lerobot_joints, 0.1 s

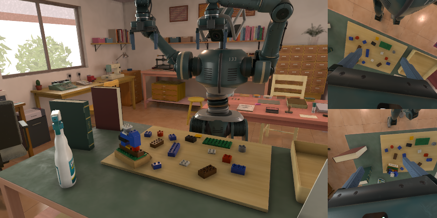R joints 5 135 23 94 -40 107 -160, 319 -359 461, 0 0 -100, 0 100 0, 110. L joints 149 7 -97 83 -32 98 -103, 286 -37 456, 0 0 -100, 0 100 0, 110. Torso joints 490. Base. Camera 1334 71 474, -91 -30 -29, -31 95 -3
{"right_j1.pos": 4.7, "right_j2.pos": 135.0, "right_j3.pos": 23.0, "right_j4.pos": 93.9, "right_j5.pos": -40.3, "right_j6.pos": 107.5, "right_j7.pos": -160.1, "right_grip.pos": 100, "left_j1.pos": 149.4, "left_j2.pos": 6.9, "left_j3.pos": -96.9, "left_j4.pos": 83.2, "left_j5.pos": -31.5, "left_j6.pos": 98.3, "left_j7.pos": -103.0, "left_grip.pos": 100, "t1.pos": 490.3, "forward.pos": 0.0, "left.pos": 0.0, "turn_left.pos": 0.0}

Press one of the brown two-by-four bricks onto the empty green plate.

{"right_j1.pos": 5.1, "right_j2.pos": 134.9, "right_j3.pos": 22.9, "right_j4.pos": 94.1, "right_j5.pos": -40.2, "right_j6.pos": 107.7, "right_j7.pos": -160.0, "right_grip.pos": 100, "left_j1.pos": 149.6, "left_j2.pos": 7.0, "left_j3.pos": -96.7, "left_j4.pos": 83.4, "left_j5.pos": -31.4, "left_j6.pos": 98.2, "left_j7.pos": -102.8, "left_grip.pos": 100, "t1.pos": 490.3, "forward.pos": 40.3, "left.pos": -2.0, "turn_left.pos": -5.4}
